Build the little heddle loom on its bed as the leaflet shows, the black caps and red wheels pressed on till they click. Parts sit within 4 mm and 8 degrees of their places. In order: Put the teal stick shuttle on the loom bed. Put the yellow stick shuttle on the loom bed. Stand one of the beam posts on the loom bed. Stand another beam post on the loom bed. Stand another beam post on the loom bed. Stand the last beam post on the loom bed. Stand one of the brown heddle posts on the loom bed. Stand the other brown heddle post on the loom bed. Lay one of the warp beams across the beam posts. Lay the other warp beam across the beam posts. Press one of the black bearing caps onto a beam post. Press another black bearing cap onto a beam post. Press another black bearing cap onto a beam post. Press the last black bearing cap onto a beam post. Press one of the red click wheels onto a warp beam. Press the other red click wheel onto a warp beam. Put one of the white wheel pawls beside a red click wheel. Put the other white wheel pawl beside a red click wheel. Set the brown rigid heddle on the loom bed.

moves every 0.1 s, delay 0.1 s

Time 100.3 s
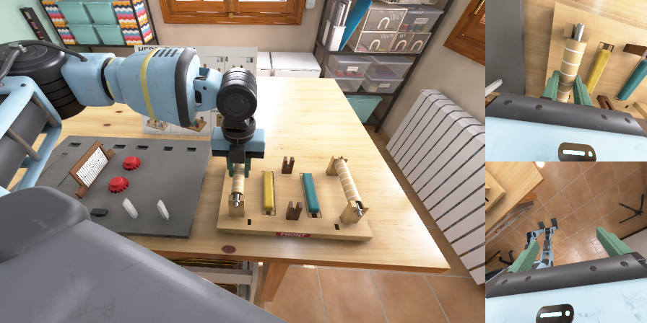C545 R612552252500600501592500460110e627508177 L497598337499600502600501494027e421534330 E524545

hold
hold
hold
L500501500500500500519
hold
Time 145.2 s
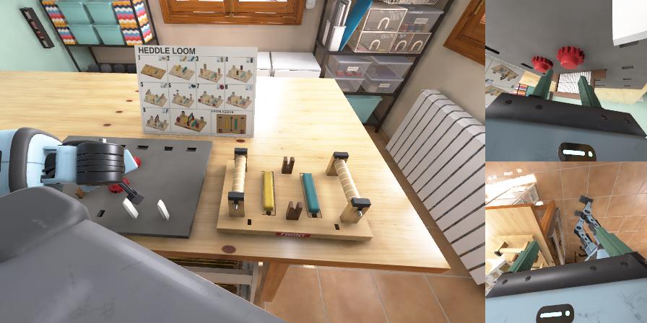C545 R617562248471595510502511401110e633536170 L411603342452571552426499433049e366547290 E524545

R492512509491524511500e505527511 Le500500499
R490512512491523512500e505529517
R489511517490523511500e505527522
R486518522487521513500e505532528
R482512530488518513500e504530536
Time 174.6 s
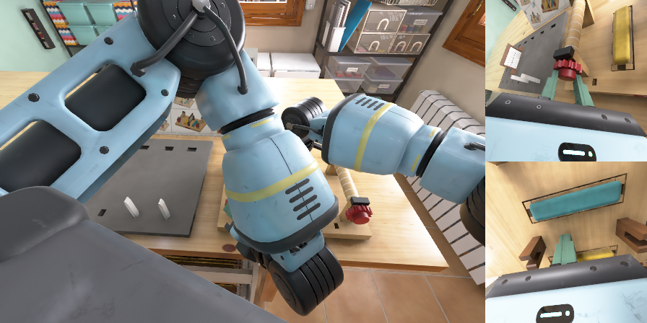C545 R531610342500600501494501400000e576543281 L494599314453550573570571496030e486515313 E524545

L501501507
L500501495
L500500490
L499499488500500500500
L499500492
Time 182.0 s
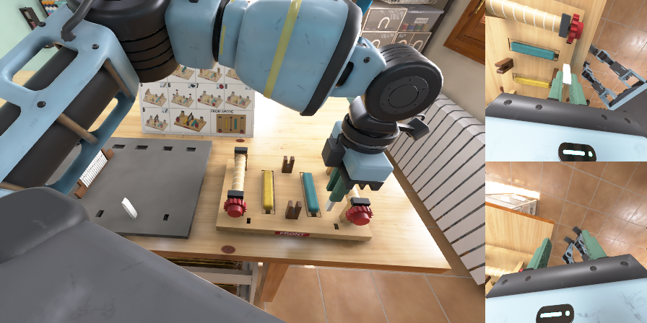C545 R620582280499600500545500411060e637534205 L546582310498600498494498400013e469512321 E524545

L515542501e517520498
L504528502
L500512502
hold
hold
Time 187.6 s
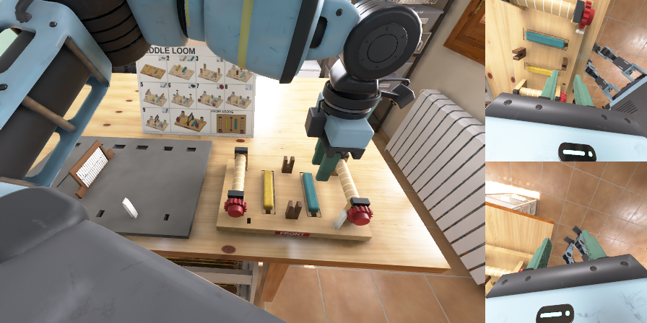C545 R620583280499600500545500411060e637534205 L532571318499600499494499400030e456508323 E524545

L434514515e436510507
L433514513e434511501
L433514510e434512495
L433513505e434515490
L433513501e434519484
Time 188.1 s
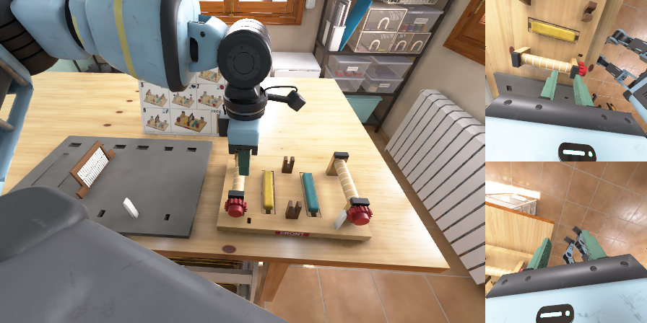C545 R620583281499600500545500411060e638534205 L497578326499600499494499400030e421513325 E524545

L433513498e434521477
Re501504500 L432513495e435524470
L433513491
L434514488500499500500
L436511488501499500500
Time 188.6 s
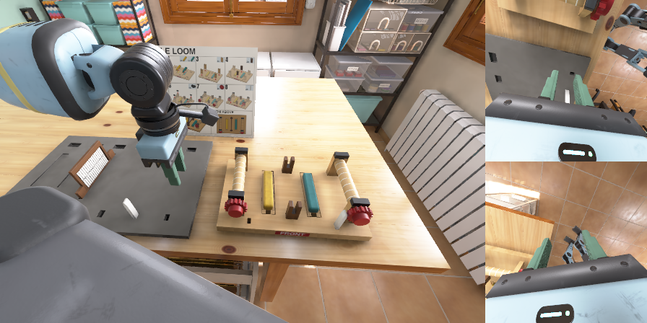C545 R620583280499600499545500411060e638534205 L461585323499600498493498400030e386526310 E524545

L441512487
L453514489
L471518494
L487517498
L496510500
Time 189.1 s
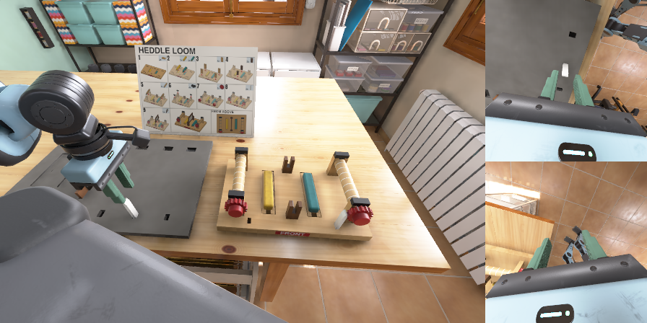C545 R620583280499600500545500411060e638534205 L434592317500600499494499400030e365546286 E524545

hold
L500501500
hold
hold
hold
L500509500
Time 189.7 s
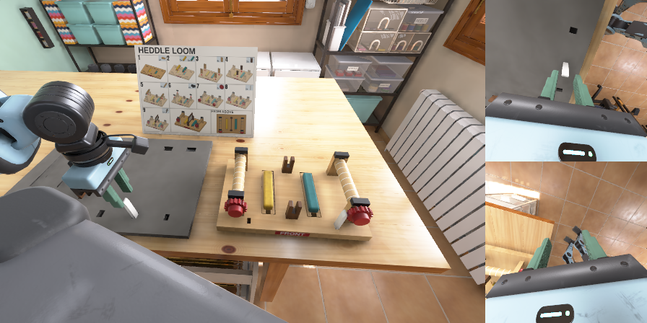C545 R620583280499600500545500411060e638534205 L433595317499600499494499400030e364546285 E524545

L500518500
L500524500
L500523501500500500470
L500515500
L500505500
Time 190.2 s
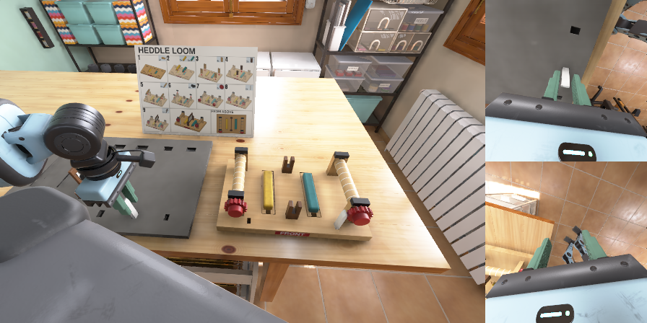C545 R620583280499600500545500411060e638534205 L433604317499600499494499400017e364547285 E524545

hold
L500499500
L500488500
L501475501
L510469503
L521469507
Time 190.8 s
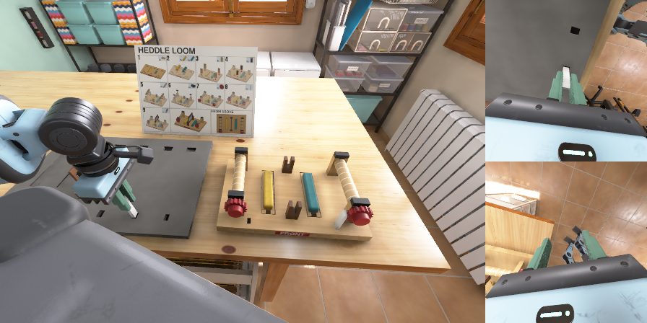C545 R620583280499600500545500411060e638534205 L433600317499600499494499400013e364547285 E524545

L535472514e525469540
Re500498500 L547476518e535459546
L555477516
L558476512
L560475505501501499500
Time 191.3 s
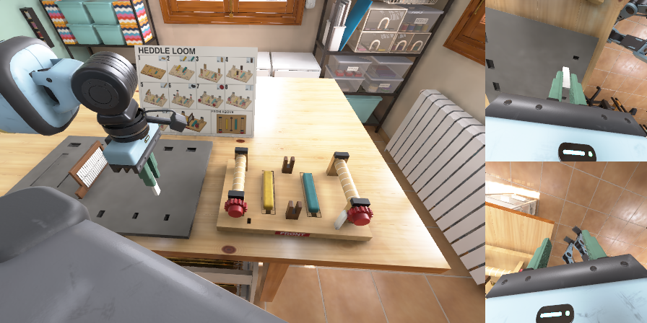C545 R620583280499600499545500411060e637534205 L453585324498600499494499400013e379529305 E524545

L559476499e552466527
L558476493e554468521
L558476487e555471516
L556478480e554474511
L552485477e551479507
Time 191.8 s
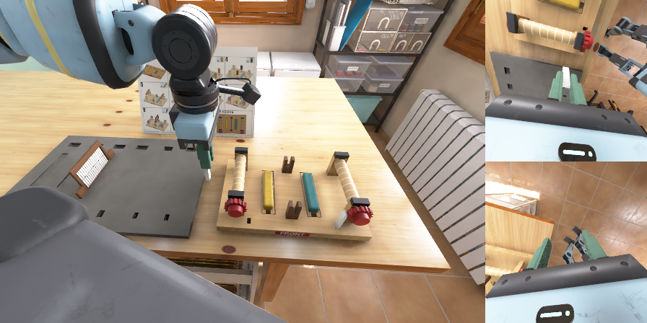C545 R620583280499600500545500411060e637533205 L485572323499600500494500400013e409512320 E524545

L545504478e547490507
L535526482499501499500e538503509
L520546490e526515511
L506555498e514520511
L499555501
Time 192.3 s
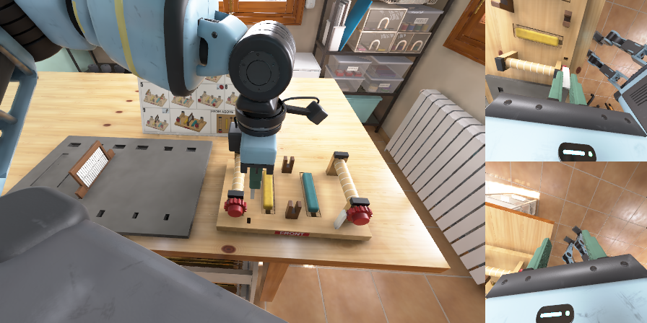C545 R620583280499600500545500411060e637534205 L506578313499600499493499400013e431508324 E524545

L499544501
L499524500
hold
hold
L500500500
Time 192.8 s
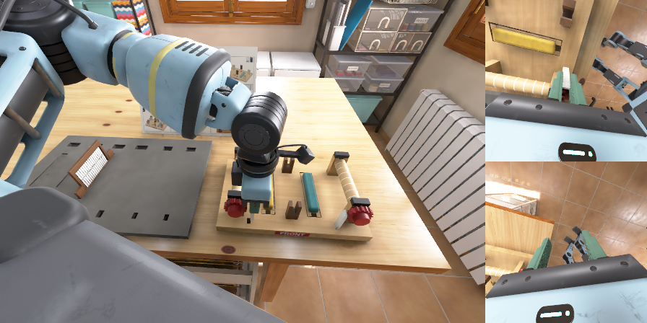C545 R620583280499600500545500411060e637533205 L506596313500600499493499400013e434517328 E524545

hold
hold
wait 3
L497503500500499501500
L494505499
L495506499
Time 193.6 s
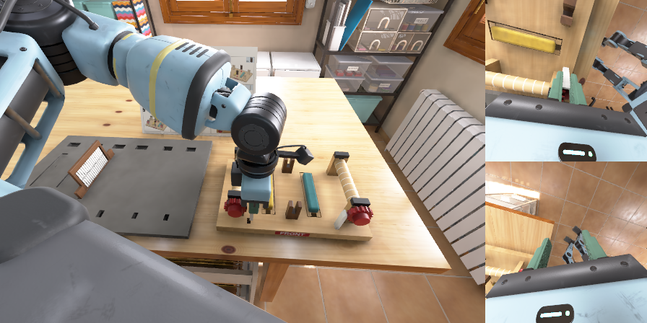C545 R620583280499600500545500411060e637533205 L505597313499600499493499400013e434517328 E524545

L498507500
L500513500
L500518500
L500513500
hold
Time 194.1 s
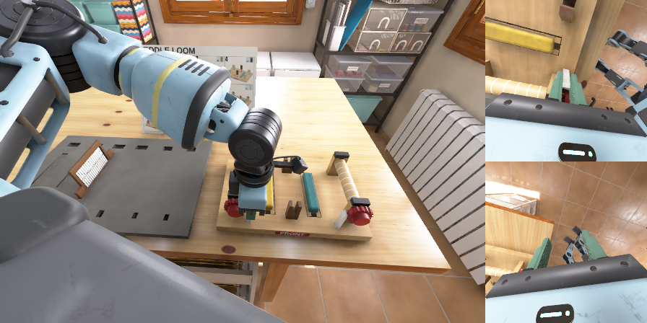C545 R620583280499600500545500411060e637533205 L504604313499600499494499400014e435520329 E524545

hold
hold
L500502500500500500517
hold
hold
hold
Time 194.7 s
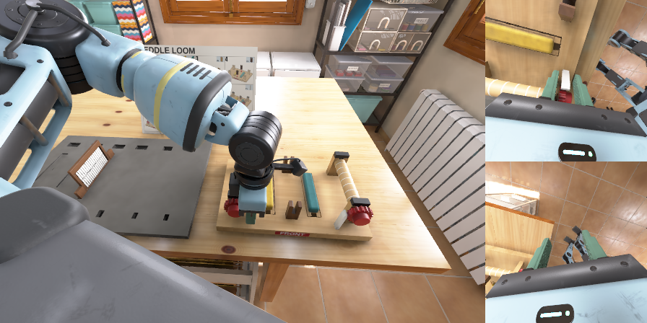C545 R620583280499600500545500411060e637533205 L504604313498600499494499400031e435521329 E524545

L500497500
L500486500e497491497
L500472500e495483494
L500455500e490476491
L498444500500499500500e487474489
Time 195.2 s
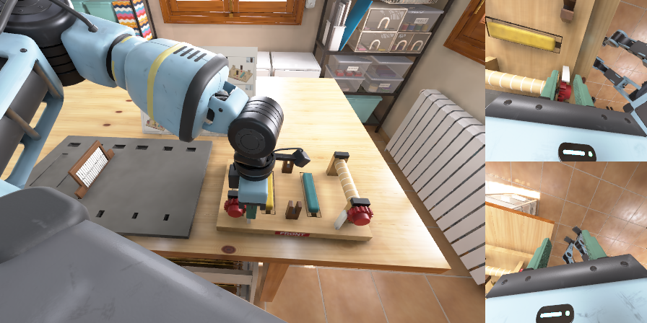C545 R620583280499600500545500411060e637533205 L504596313499600499494499400030e434517328 E524545

Re500498499 L492438503500497500500e480474486
L483444505500493500500e474479486
Re501504501 L469458510500488500500e463487486
L458471515501483500500
L451493518500480501500
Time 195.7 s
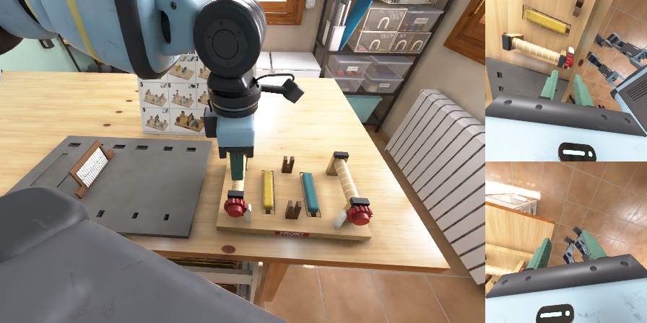C545 R620583280499600500545500411060e637533205 L495568316500600500507500400030e421505321 E524545

L449503519501480500500
L448509519501479500500e450520484
L449511518501479500497e454520481
L449511518502480500500e455524479
L450511518502480500500e459532480
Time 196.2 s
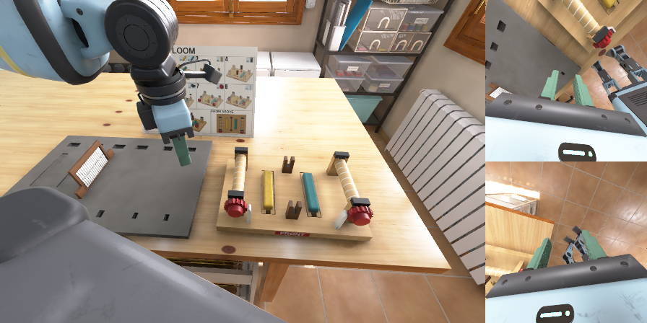C545 R620583280499600500545500411060e637534205 L467571326500600501544501410027e394514312 E524545

L449511518501479500500e462537479
L449512519501479500500e466534476
L449511519501479500500
L449511518501480500500
L449511519501480499500
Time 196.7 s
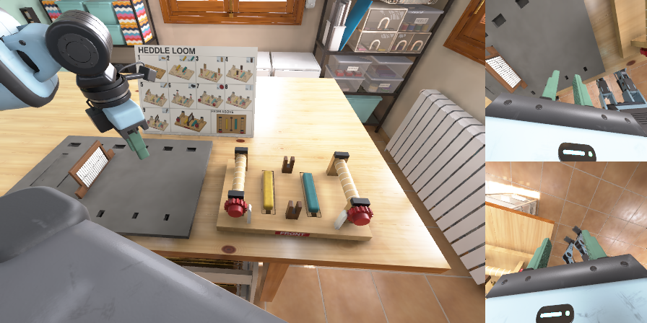C545 R620583280499600500545500411060e637534205 L440577335500600503574502433027e374531300 E524545

L449511519502480499500
L449511518502480500500
L449511518501479500500
L449511519501479499500
L451511519501480499500
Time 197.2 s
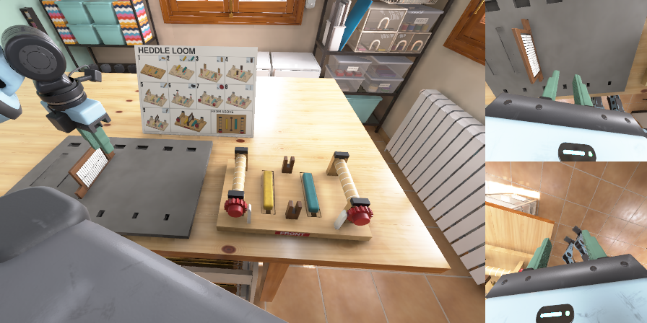C545 R620583280499600500545500411060e637534205 L413583345500600505594502466027e364545286 E524545

L454510518502481499500
L460510515502484499500
L473514510501489500500
L486517506500494501500
L495513503
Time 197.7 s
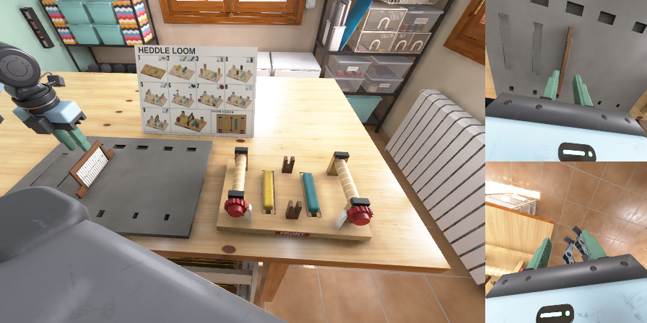C545 R620583280499600500545500411060e638534205 L393589352500600507600500494027e362550280 E524545

L499506501
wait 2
L500500500
hold
L500502500
L500508501
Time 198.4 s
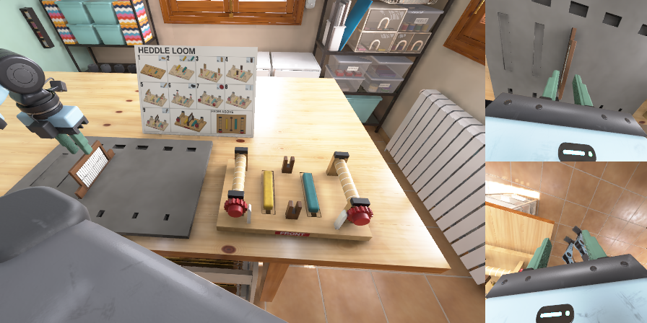C545 R620583280499600500545500411060e637534205 L392592352499600507600501495027e362550279 E524545

L500515501501500499500e500506497
L500521501
L500522501501501500473
L500515500500501500500
hold
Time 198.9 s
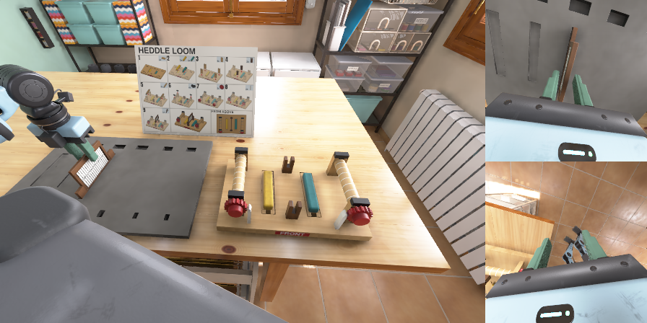C545 R620583280499600500545500411060e637534205 L392600353500600508600501494027e361552278 E524545

hold
hold
hold
L500498500
L500487500
L502474500
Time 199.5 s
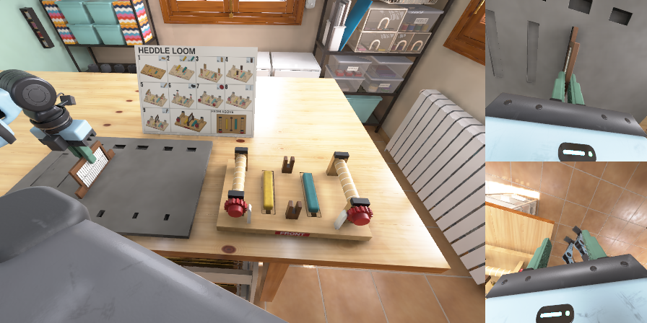C545 R620583280499600500545500411060e637534205 L392601353500600508600500494007e361552278 E524545

L511464498
L523462497
L539471495
L552483494
L560490493
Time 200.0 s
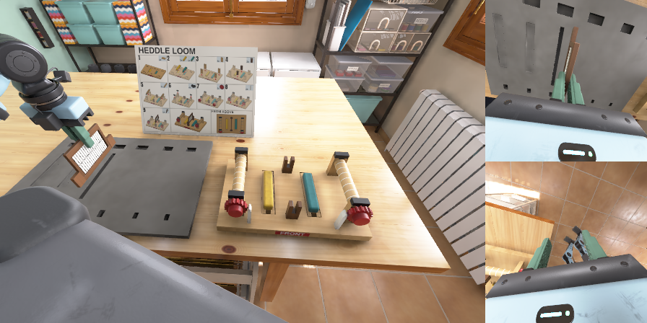C545 R620583280499600500545500411060e638534205 L402585352500600508600500494007e363548283 E524545

L564491493
L564491492
Re500500501 L564491492e525471533
L564491492
L563490492
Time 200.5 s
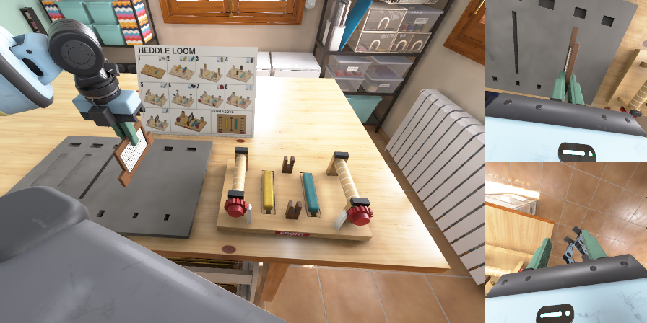C545 R620583280499600500545500411060e638534205 L435580348500600508600501494007e373535299 E524545

L564492492e542471533
L564491492e546472531
L563491492e549475528
L563491492e552476524
L564490493
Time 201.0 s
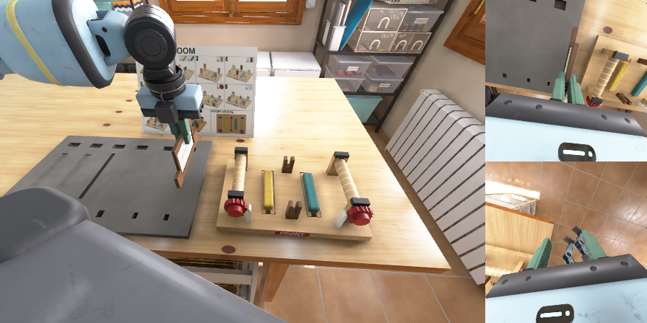C545 R620583280499600500545500411060e637534205 L469575343499600508600501494007e395520316 E524545

L564491493
L564491492
L563491492500501500500e562487509
L563491492e560489504
L562492492e559492500
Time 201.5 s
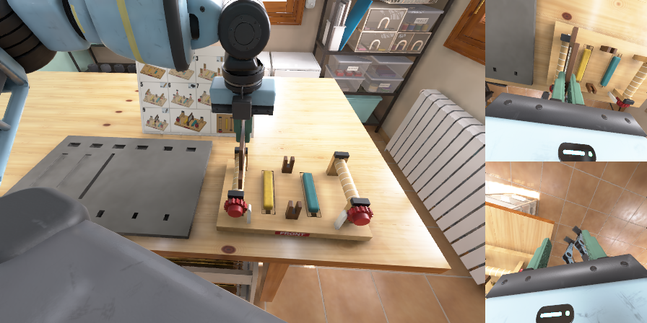C545 R620583280499600500545500411060e637534205 L503570340499600508600501493007e427511325 E524545

L556502493e554499499
L548511494e546506498
L529525497e529514502
L513531499e515513503
L503522501
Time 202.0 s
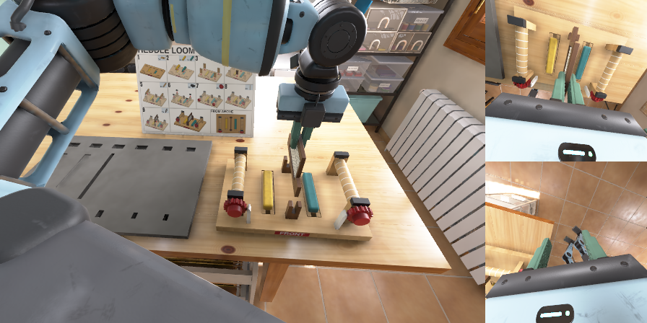C545 R620583280499600500545500411060e637534205 L530574336499600508600502493007e453512325 E524545

L500511500
hold
L499500500
hold
hold
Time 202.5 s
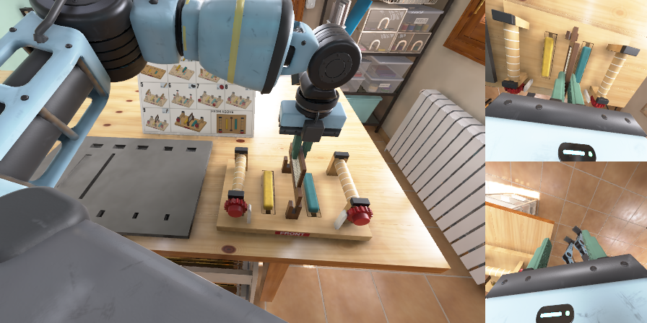C545 R620583280499600500545500411060e637534205 L531580336500600508600501493007e455514326 E524545

hold
hold
L500504500
L500509500
L500514500499500500500
L500517500
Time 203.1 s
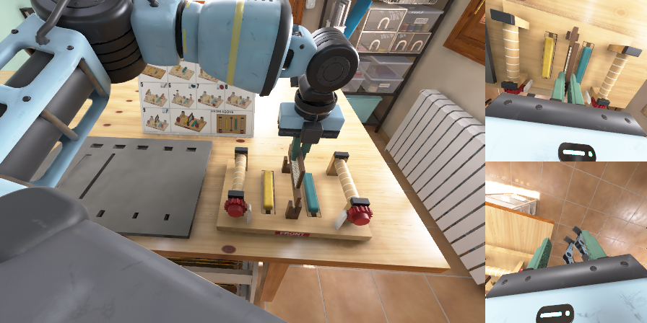C545 R620583280499600500545500411060e637534205 L531582336500600508600501493007e455515326 E524545

L500520500
L500520500
L500513500
hold
hold
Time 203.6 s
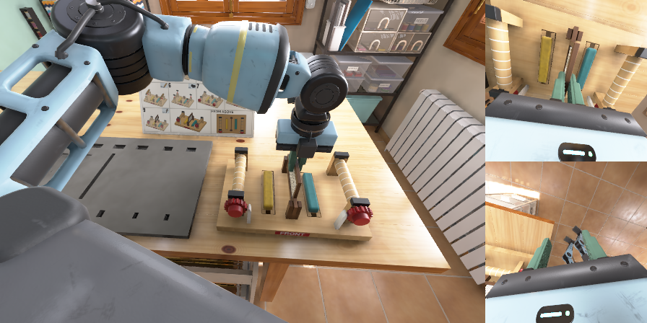C545 R620583280499600500545500411060e637534205 L531591336500600508600501493007e456520328 E524545

hold
L500501500500500500521
hold
hold
hold
hold
